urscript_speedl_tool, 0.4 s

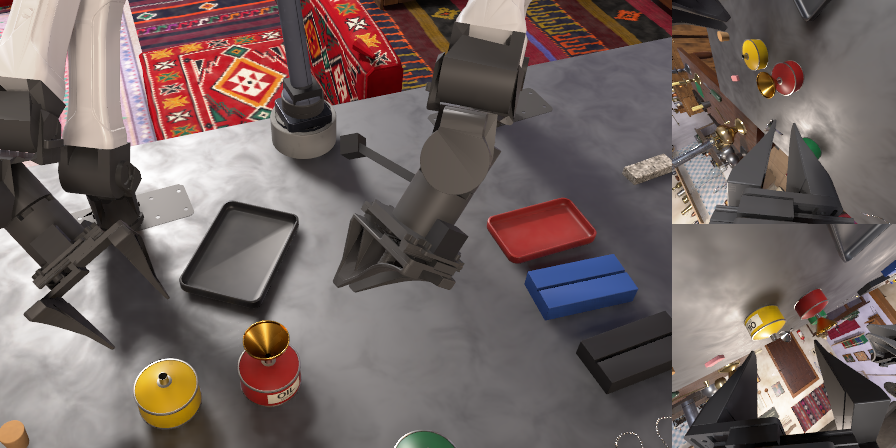R -218 636 476, 68 54 -50, 72 -35 60, 75. L 15 584 486, -50 75 -44, 74 63 24, 20. Camera 1519, 0 72 70, 100 0 0

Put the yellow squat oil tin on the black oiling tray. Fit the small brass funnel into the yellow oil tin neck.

speedl(in_tool([0.023, -0.046, 0.050, 0.01, -0.01, -0.82]), a=5) # right
rq_move(0) # right
speedl(in_tool([0.050, -0.059, 0.072, -0.02, 0.16, 0.03]), a=5) # left
rq_move(185) # left
